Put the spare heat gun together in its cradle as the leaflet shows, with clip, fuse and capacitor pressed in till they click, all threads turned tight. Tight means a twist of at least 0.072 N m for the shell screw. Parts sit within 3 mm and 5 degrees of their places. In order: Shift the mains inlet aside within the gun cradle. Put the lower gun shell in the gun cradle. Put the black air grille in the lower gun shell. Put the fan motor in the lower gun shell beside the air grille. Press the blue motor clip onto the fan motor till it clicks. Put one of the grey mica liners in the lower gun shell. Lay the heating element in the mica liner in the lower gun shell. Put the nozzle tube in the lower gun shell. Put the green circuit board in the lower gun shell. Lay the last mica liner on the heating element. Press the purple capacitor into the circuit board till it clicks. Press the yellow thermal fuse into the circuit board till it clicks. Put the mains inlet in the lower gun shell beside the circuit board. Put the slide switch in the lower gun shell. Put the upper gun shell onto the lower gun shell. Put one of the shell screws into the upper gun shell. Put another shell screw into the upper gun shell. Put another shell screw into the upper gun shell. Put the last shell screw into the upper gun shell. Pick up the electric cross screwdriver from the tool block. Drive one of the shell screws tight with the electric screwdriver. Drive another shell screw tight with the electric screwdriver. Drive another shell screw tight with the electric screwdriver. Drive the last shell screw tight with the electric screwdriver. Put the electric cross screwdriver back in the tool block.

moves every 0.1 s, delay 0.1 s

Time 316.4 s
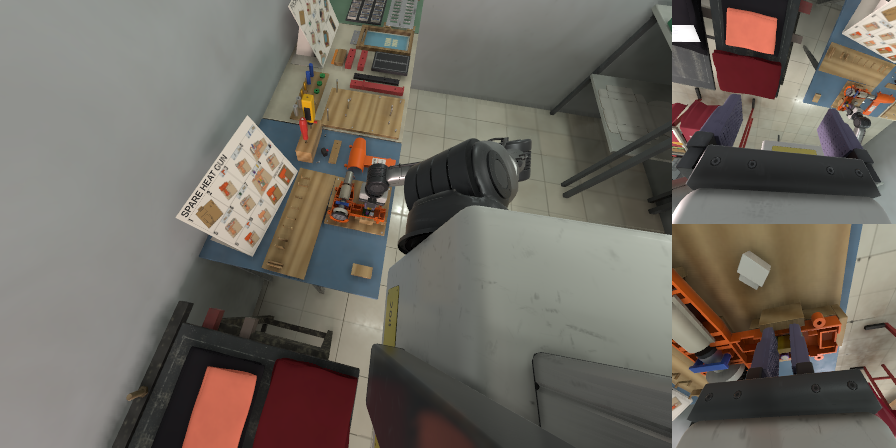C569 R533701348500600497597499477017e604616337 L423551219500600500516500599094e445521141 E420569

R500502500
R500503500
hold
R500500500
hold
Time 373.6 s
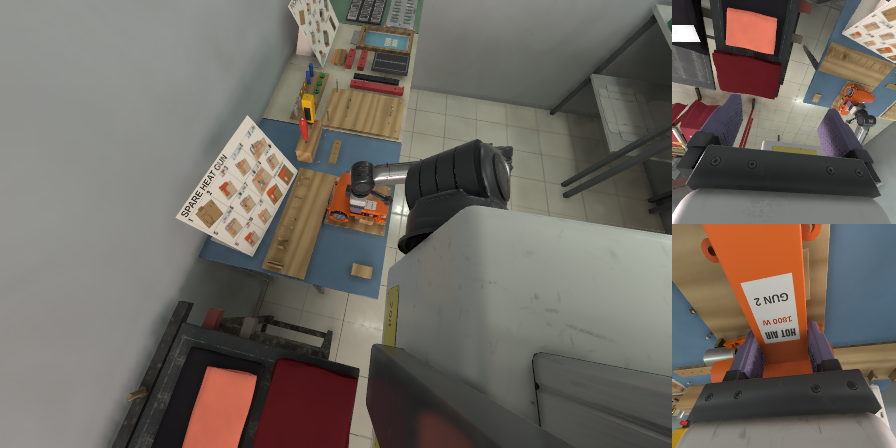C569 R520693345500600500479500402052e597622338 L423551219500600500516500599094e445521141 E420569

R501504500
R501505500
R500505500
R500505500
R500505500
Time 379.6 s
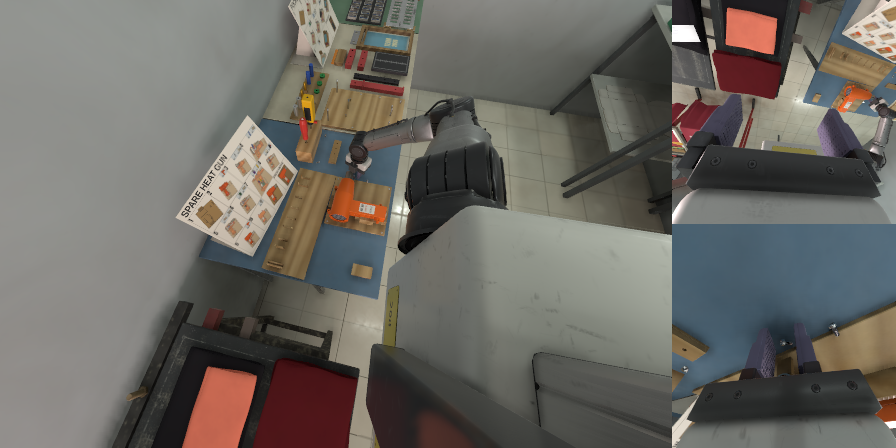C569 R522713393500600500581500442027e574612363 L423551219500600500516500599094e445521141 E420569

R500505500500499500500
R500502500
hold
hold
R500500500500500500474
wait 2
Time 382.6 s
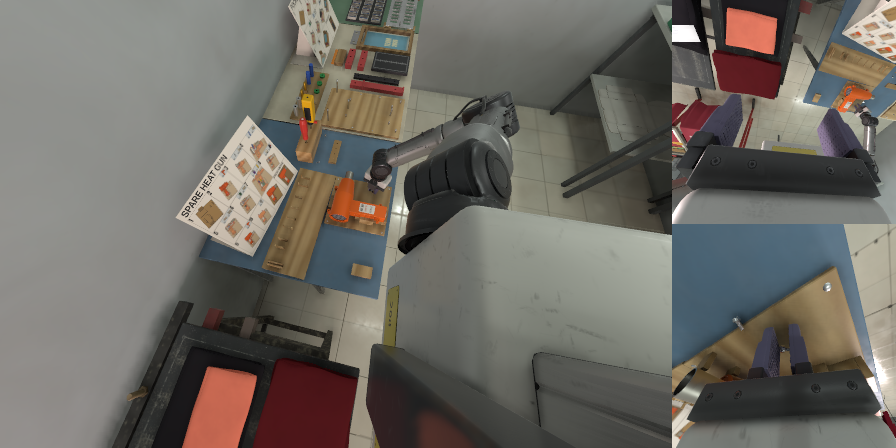C569 R540712372500600500582500442015e592604358 L423551219500600500516500599094e445521141 E420569

R499503500
R499504500499500500500
R500504500
R500503500
R500502500
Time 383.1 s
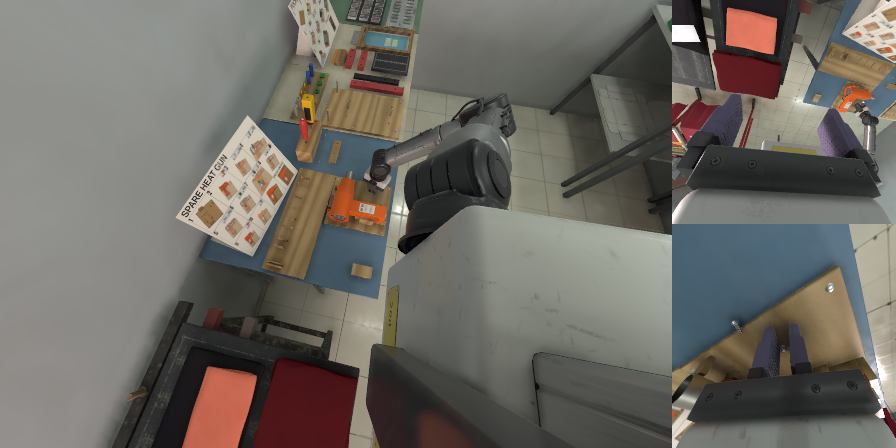C569 R540713372500600498581499442015e591605358 L423551219500600500516500599094e445521141 E420569

hold
hold
hold
R500500500500500500510
hold
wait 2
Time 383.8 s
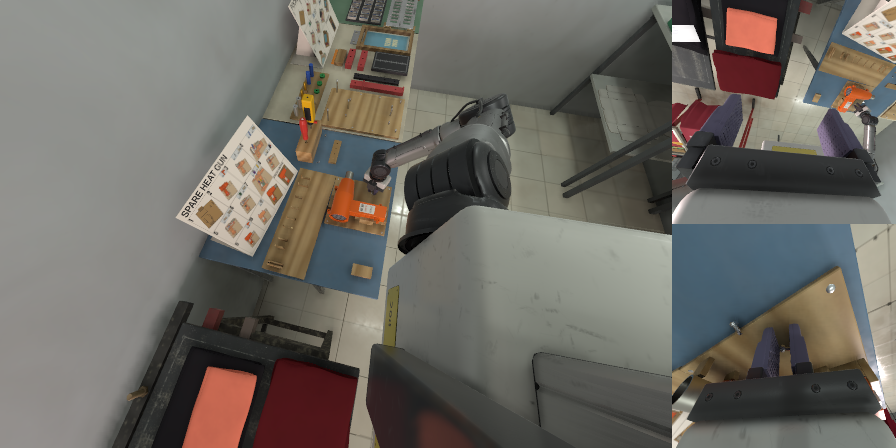C569 R540714372500600498581499442021e590605358 L423551219500600500516500599094e445521141 E420569

hold
hold
R500488500
R500476500499499500519
R500474499494491499500
R499479497488483498500e491480515
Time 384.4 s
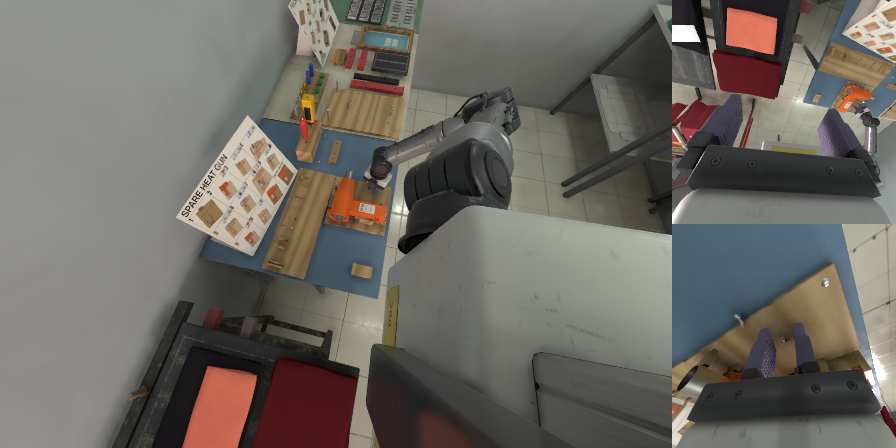C569 R540708372500600498582499442025e591601359 L423551219500600500516500599094e445521141 E420569

R498487496483477497500e489492511
R499495495481473498500e483501511
R498498495480472499500e479506511
R498497496479472500500
R499497495478473503500
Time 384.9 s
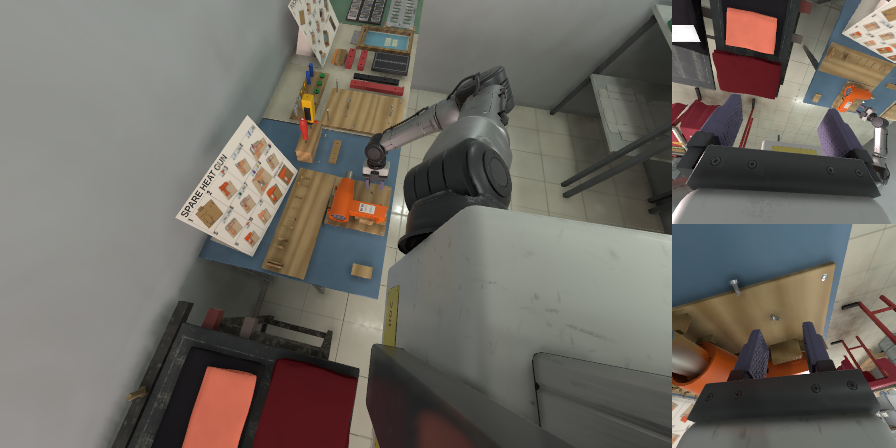C569 R539702370511595470597484484044e584596366 L423551219500600500516500599094e445521141 E420569

R499497496478475504500
R499498496479478504500
R499497497482481504500
R500498498486486504500
R500499499491490503500
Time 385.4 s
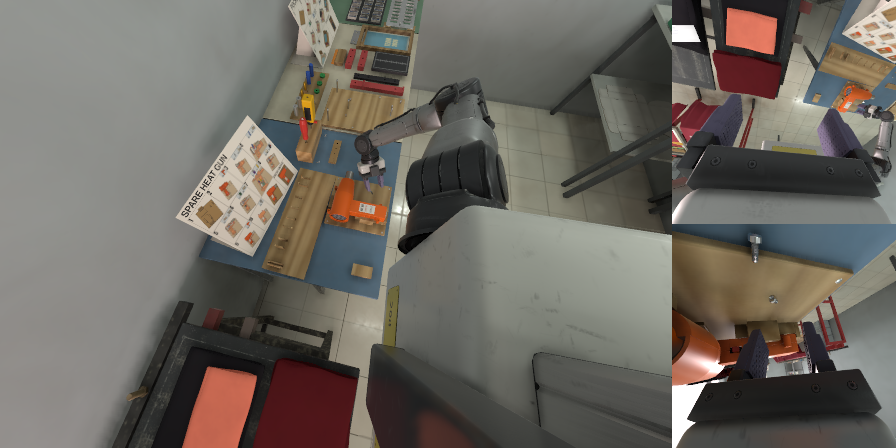C569 R538700368525579443594494533044e575604367 L423551219500600500516500599094e445521141 E420569

R500500498495494501500
R500500499497497500500
hold
hold
R500507500500499500475
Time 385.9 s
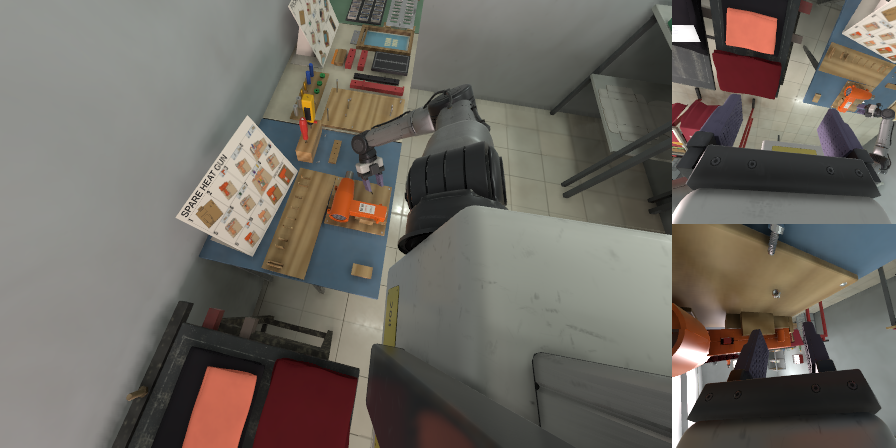C569 R539700367530573438590500543044e573607367 L423551219500600500516500599094e445521141 E420569

R500515500500498500500
R499517499
R500515500
R500512501501499500500
R500510500
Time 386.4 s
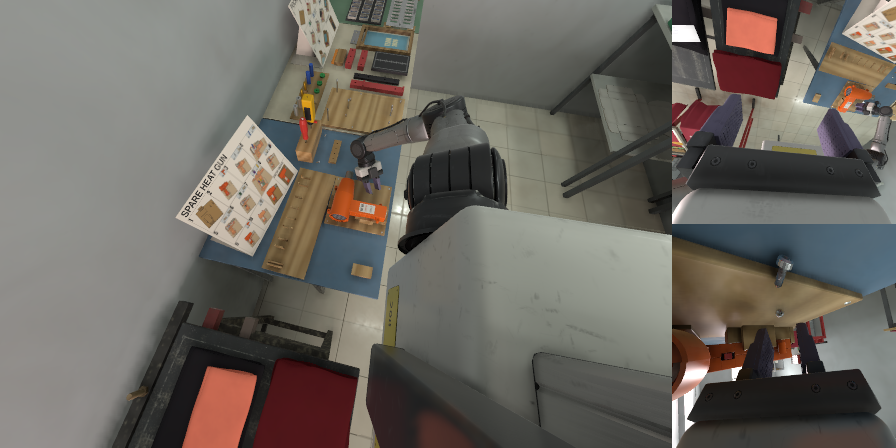C569 R538707367531573439589500545026e570613365 L423551219500600500516500599094e445521141 E420569

R500508499
R501506500500500500500
hold
hold
R500500500500500500488
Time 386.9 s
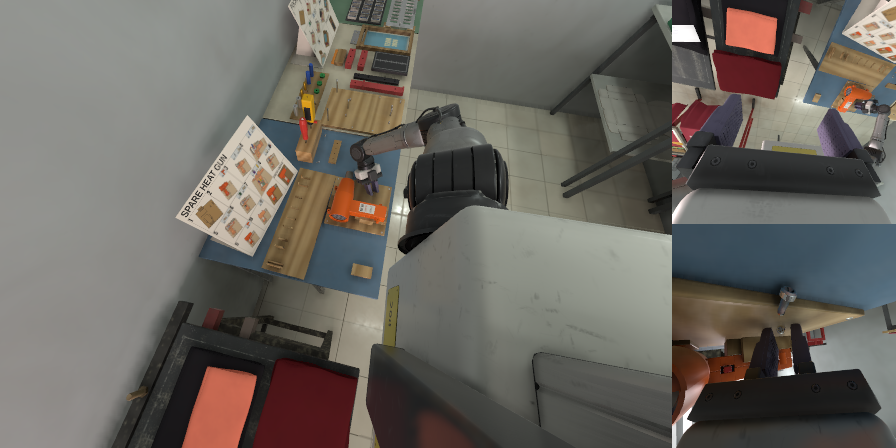C569 R539710367531573439589500545019e569616363 L423551219500600500516500599094e445521141 E420569

hold
hold
hold
hold
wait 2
R500500500500500500497
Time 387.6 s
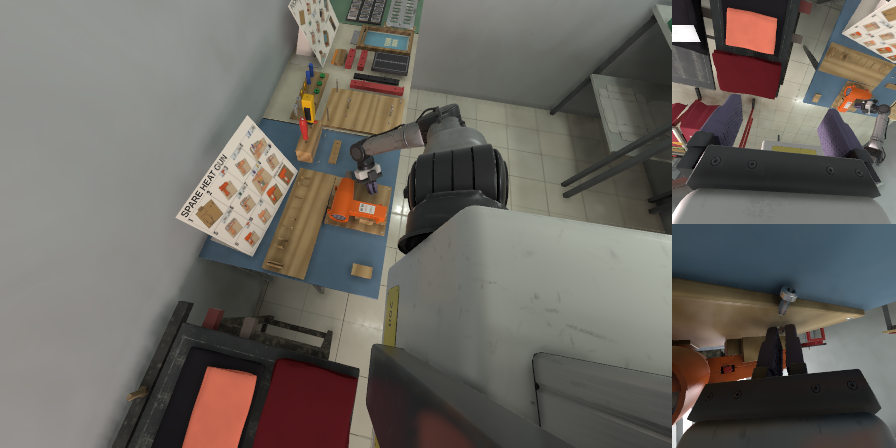C569 R539710367531573439589500545008e569616363 L423551219500600500516500599094e445521141 E420569

hold
hold
R500488500
R500476499502501500500
R501471494510503499500
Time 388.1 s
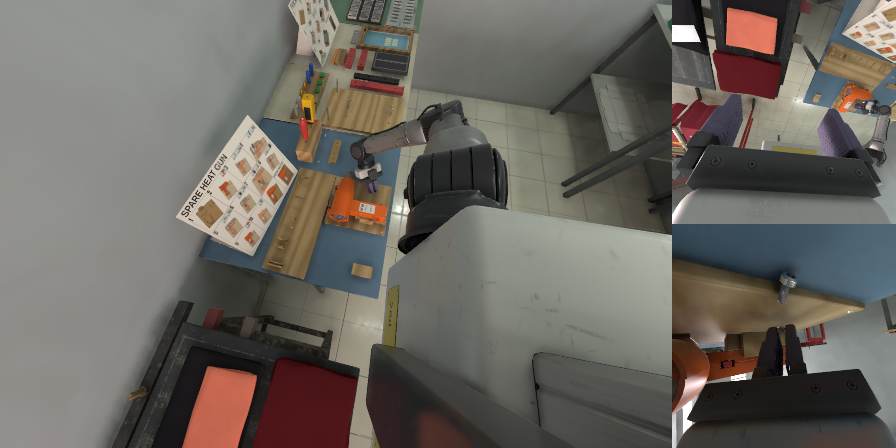C569 R538707367531573439589500545008e570615364 L423551219500600500516500599094e445521142 E420569

R501473484518505498500
R501478476524507498500
R500483472528509499500
R500486470529510500500e522481495
R500487470529511501500e540509475
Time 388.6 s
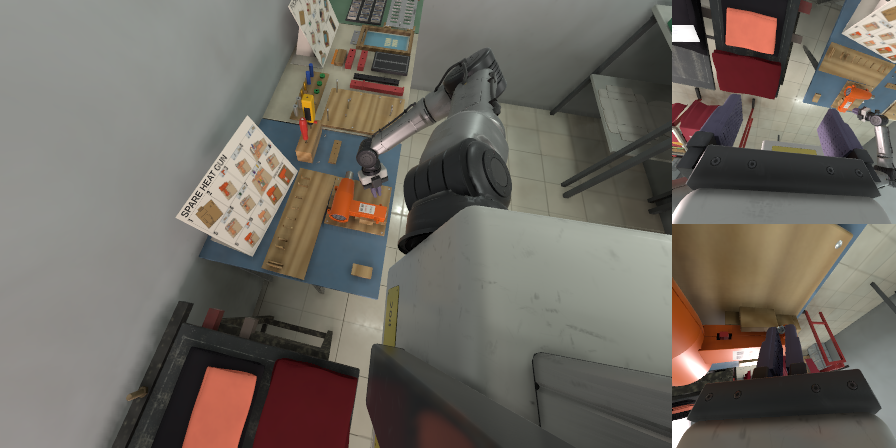C569 R539695356527592471593482531008e577590371 L423551219500600500516500599094e445521141 E420569

R501491471530512502500e541524467
R501495473531512504500e531529467
R499499474531512505500e525536464
R500502473530511506500e518540463
R499505473528510508500e514540461
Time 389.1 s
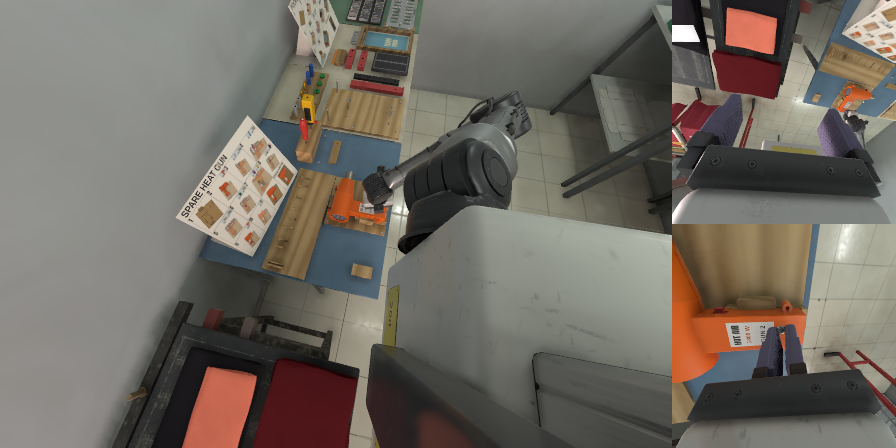C569 R539691341519596520598481498008e596602355 L423551219500600500516500599094e445521141 E420569

R499505475527510509500
R500507479522508508500
R500510484517505506500
R500512493510503503500
R500513498
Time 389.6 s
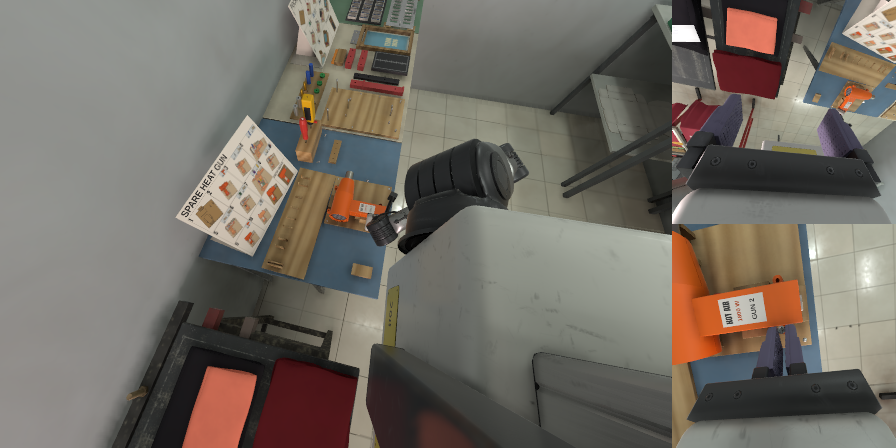C569 R539695330512583555598499479008e601621335 L423551219500600500516500599094e445521141 E420569

R500510500
R500506500
R500503500
hold
hold
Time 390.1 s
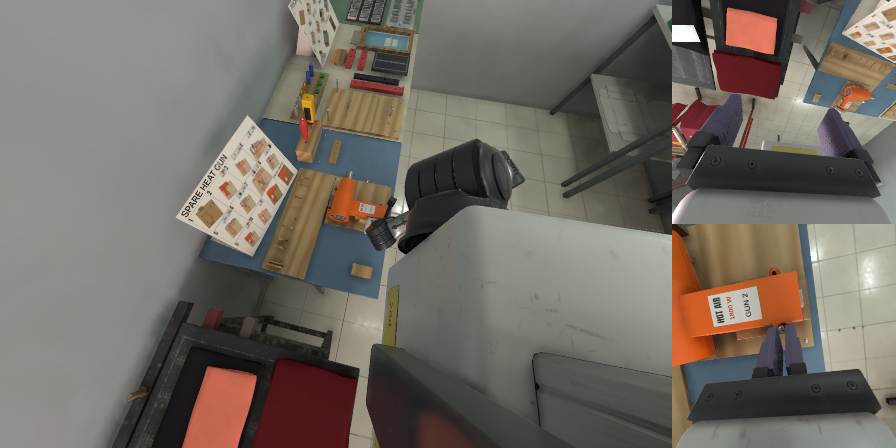C569 R539699330513582556598500478008e601624332 L423551219500600500516500599094e445521141 E420569

hold
R500501501
R501502501501499500500
R501504500
R500505500500500500500
R500500500500500500500
hold
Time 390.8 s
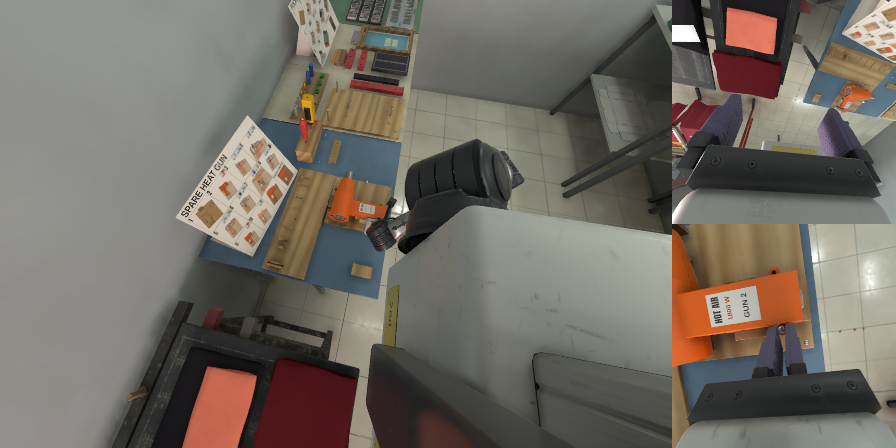C569 R540701330512582557598500479008e600624331 L423551219500600500516500599094e445521141 E420569

hold
hold
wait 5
R499499500
hold
hold
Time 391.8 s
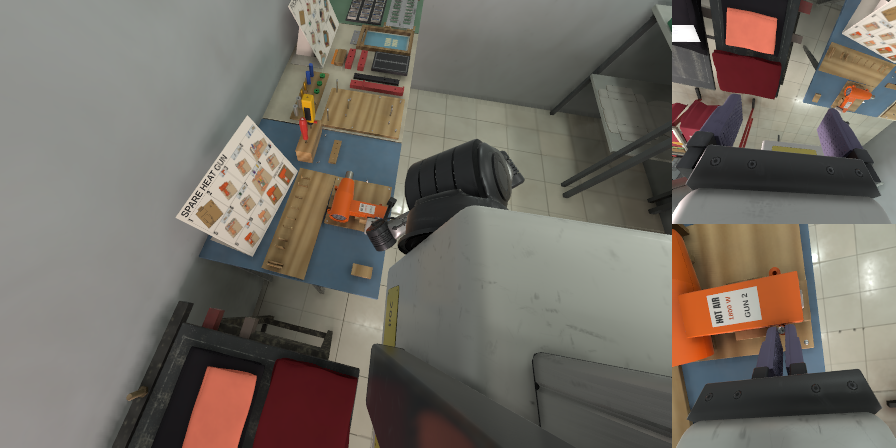C569 R539700330512581557598500479008e601624332 L423551219500600500516500599094e445521141 E420569

hold
R500502500
R500503500
hold
R500501500
hold
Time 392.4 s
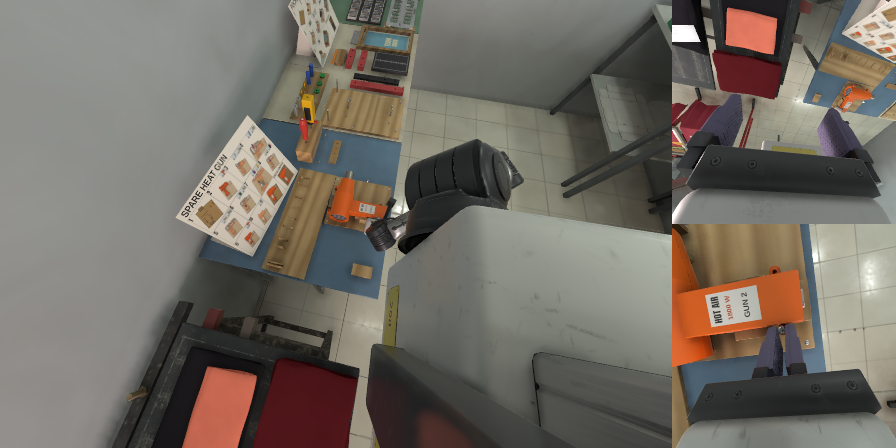C569 R539701330512581557598500479008e600624331 L423551219500600500516500599094e445521141 E420569

hold
hold
R500501500
R500502500499500500509
R500502500
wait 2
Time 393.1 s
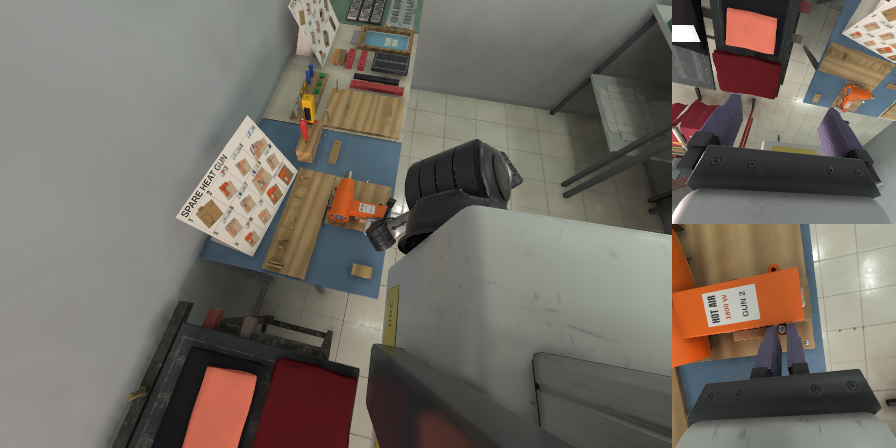C569 R539702330512582556598500479015e600625331 L423551219500600500516500599094e445521141 E420569

hold
hold
R500489500
R500478502500500500527
R500473512497500501500
R499476523493500502500
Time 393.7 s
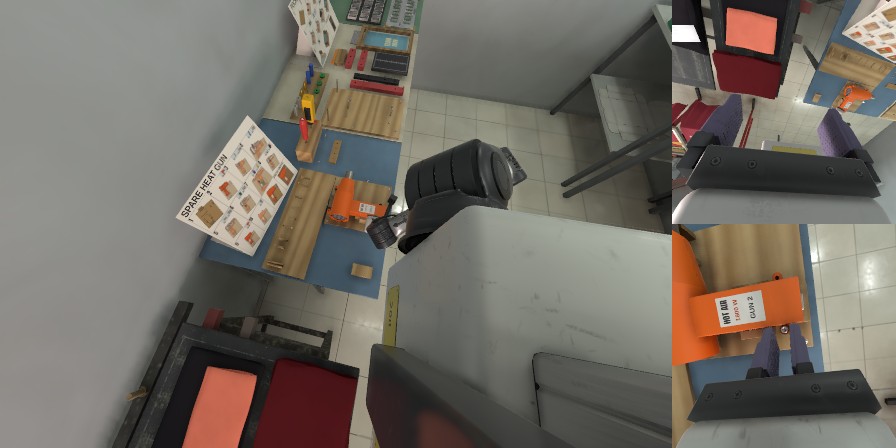C569 R539695331512582555598500479017e601622333 L423551219500600500516500599094e445521141 E420569

R497487537490500502500
R496500545487500502500
R496507549486500503500e492466532
R496508549486500503500e491468529
R496511548486500503500
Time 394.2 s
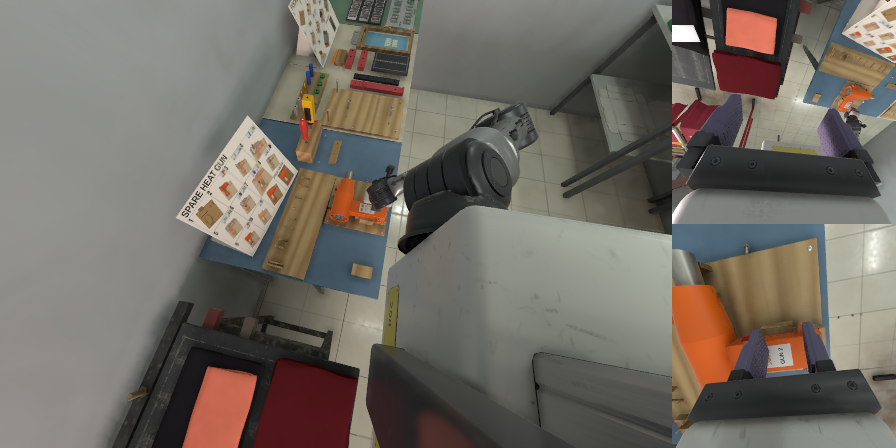C569 R538693353508593536598500479044e600605350 L423551219500600500516500599094e445521141 E420569

R495514548486500504500e487483520
R496516546486500503500e492499507
R497518543486500503500e490507505
R497516538488500503500e484505510
R497513533491500503500e481500514
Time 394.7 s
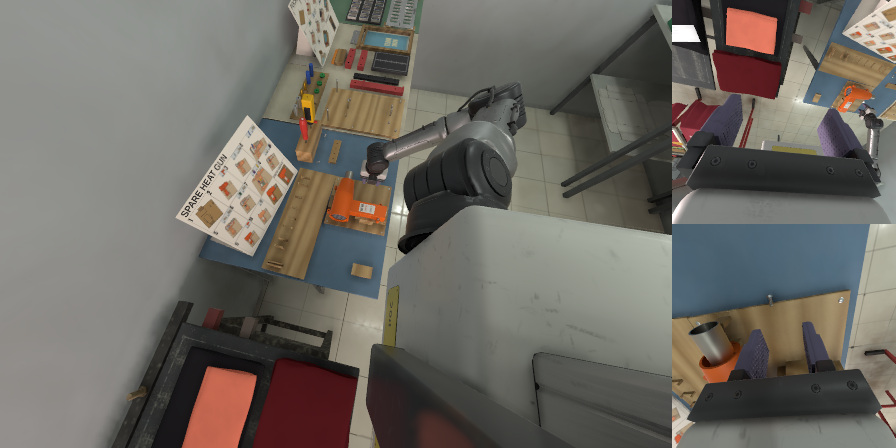C569 R535701378502599510598500479044e593599359 L423551219500600500516500599094e445521141 E420569

R498509524494500502500e484500511
R499506516496500501500e489502506
R500504509497500500500
R500503504498500500500
hold
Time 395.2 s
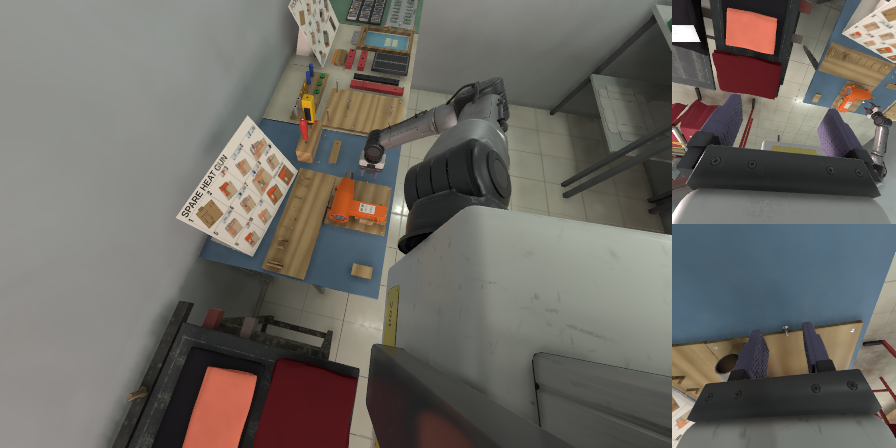C569 R534705388500600500598500479044e585600364 L423551219500600500516500599094e445521141 E420569

R500500501
hold
hold
R500507499500499500475
R500514498500498500500
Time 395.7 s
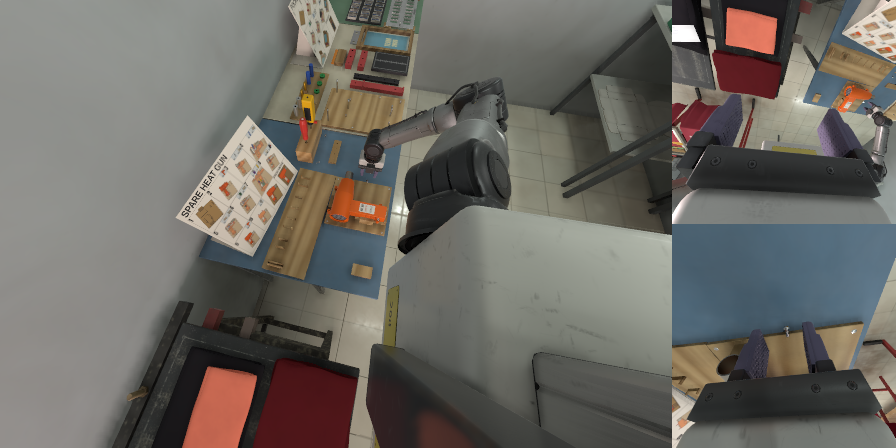C569 R534706388500600500598500480044e585600364 L423551219500600500516500599094e445521141 E420569

R500516497500498500500
R500514499
R500512500500499500500
R500511500
R500509499
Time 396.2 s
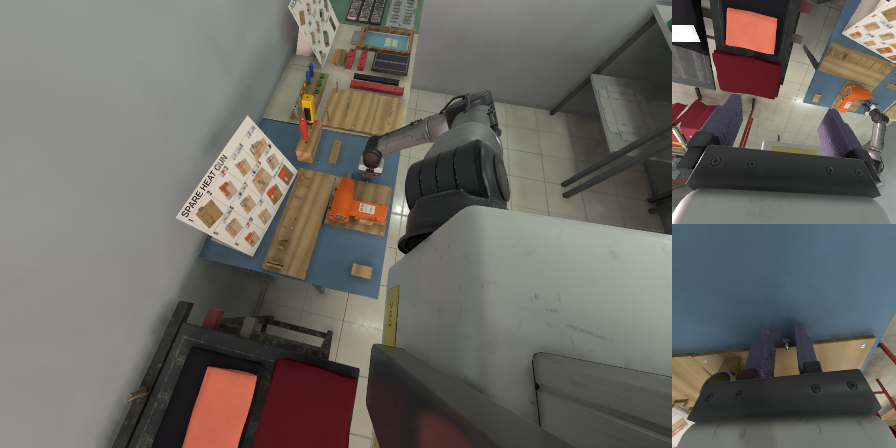C569 R534714388500600500598500482022e583606362 L423551219500600500516500599094e445521141 E420569

R500506500
R500503500
hold
hold
R500500500500500500481
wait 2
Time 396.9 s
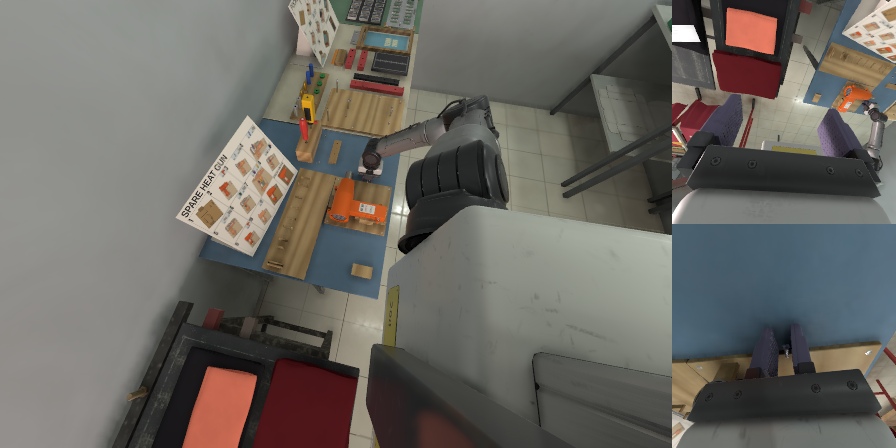C569 R534716388500600500598500482019e582609361 L423551219500600500516500599094e445521141 E420569

hold
hold
hold
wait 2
R500491500
R500483498
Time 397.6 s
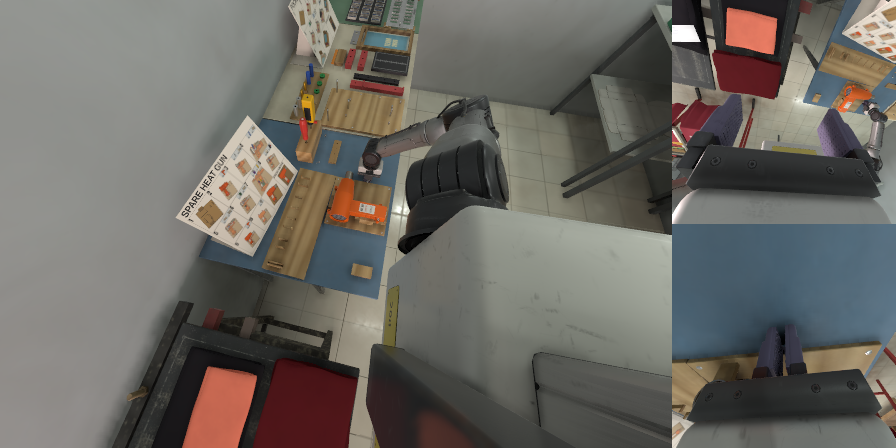C569 R534716388500600500598500482008e582609361 L423551219500600500516500599094e445521141 E420569

R504481488500501500500
R507485477
R509493470500501500500
R508500471500502500500
R506506479e511507489
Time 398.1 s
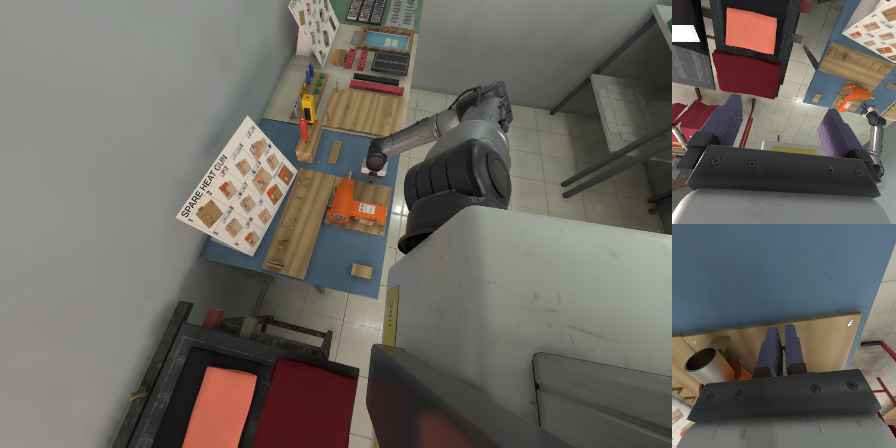C569 R537708379500600501598500481008e588601362 L423551219500600500516500599094e445521141 E420569

R503509488e506510491
R501507495
R501505499
hold
hold
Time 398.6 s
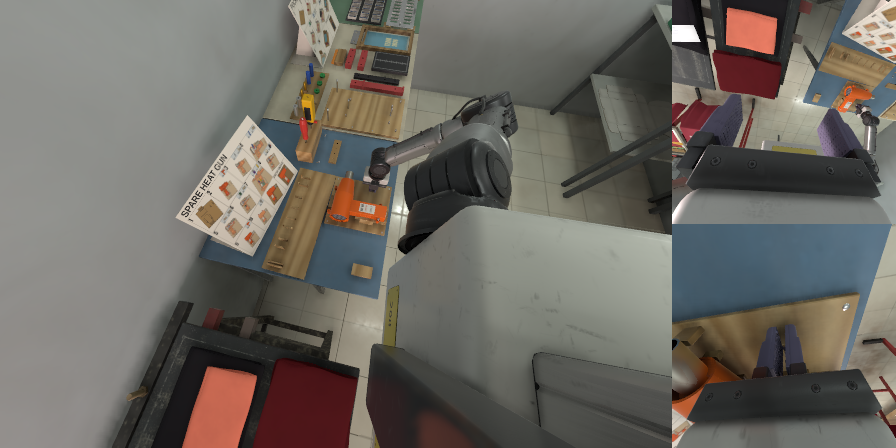C569 R538711373500600501598500480008e591604358 L423551219500600500516500599094e445521141 E420569

hold
R500501500
R500503500
R500504500
R500503500
R500503500
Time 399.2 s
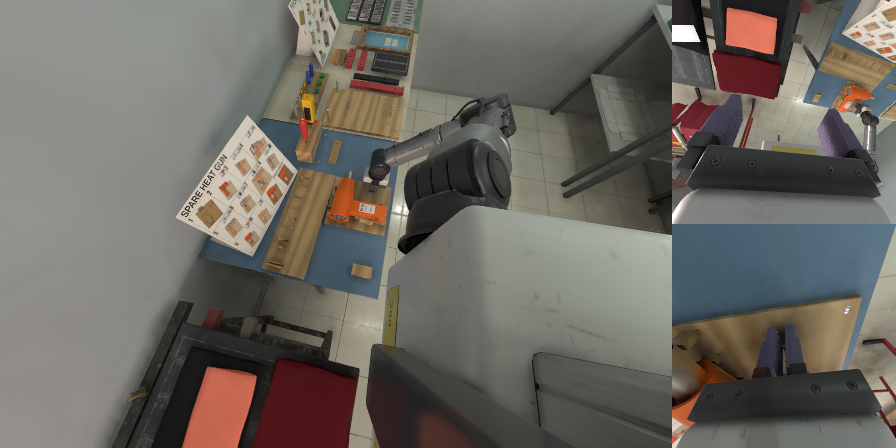C569 R538712373500600501598500479008e591605358 L423551219500600500516500599094e445521141 E420569

R500503499
hold
hold
R500500501
hold
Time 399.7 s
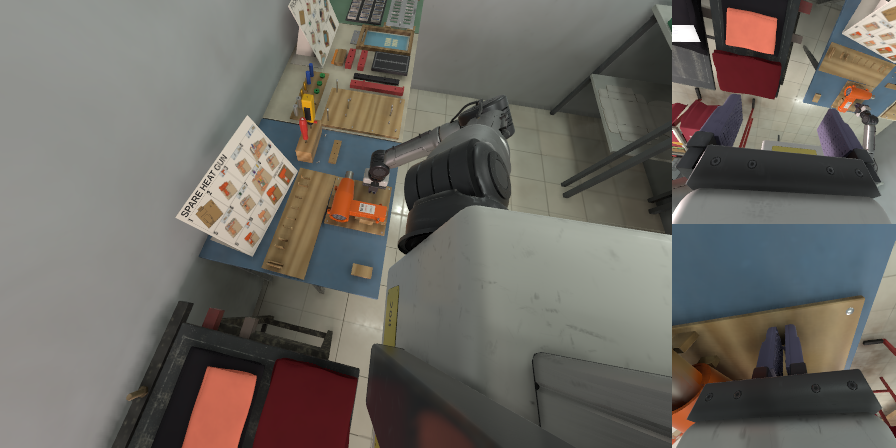C569 R538713373500600501598500480008e590606357 L423551219500600500516500599094e445521141 E420569

R500500500
R500500500500500500511
hold
hold
hold
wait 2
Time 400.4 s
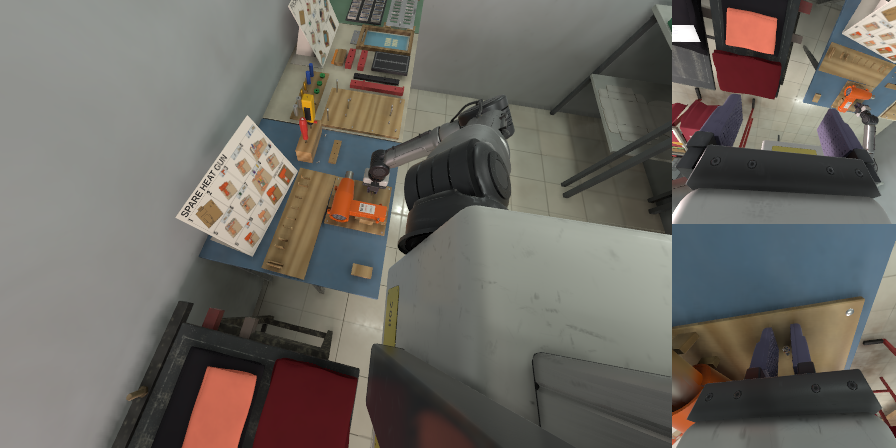C569 R539713373500600501598500479019e590606357 L423551219500600500516500599094e445521141 E420569

hold
hold
R500492500500500500531
R500484500
R501480500
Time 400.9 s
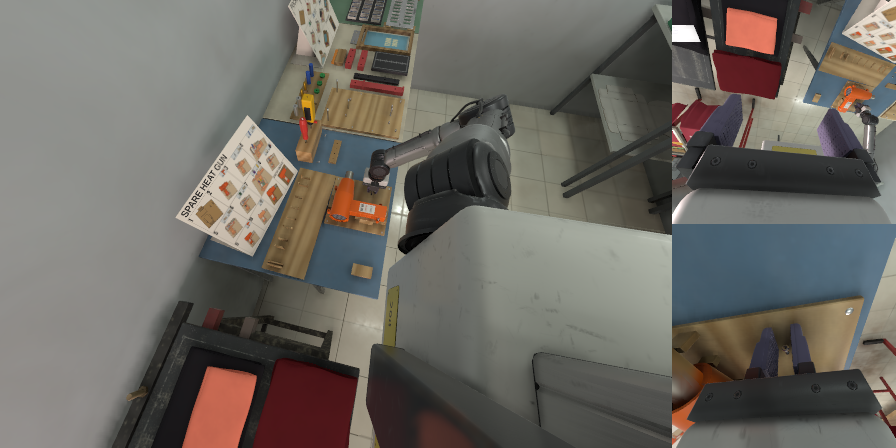C569 R538712373500600501598500479019e591605358 L423551219500600500516500599094e445521142 E420569

R500481500
R499485500e506491499
R500490500e507498495
R501494499e507503493
R500496500e506504494
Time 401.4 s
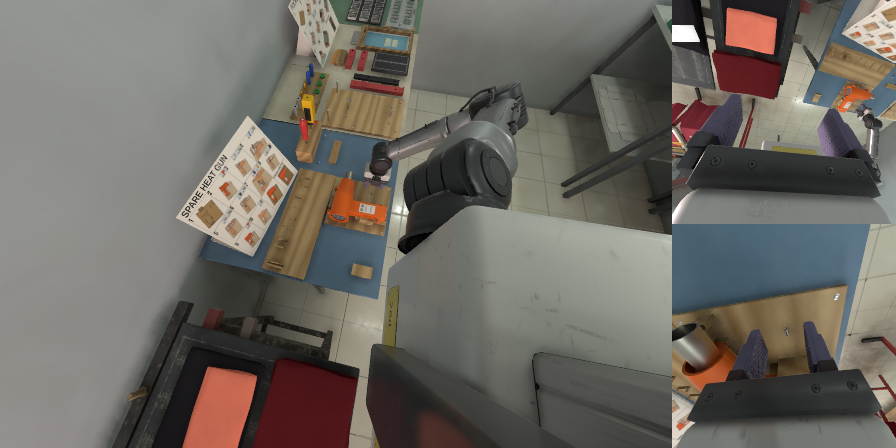C569 R538704373500600501598500479050e594599358 L423551219500600500516500599094e445521141 E420569

Re503503496
hold
hold
hold
R500500498493500501494e501501499
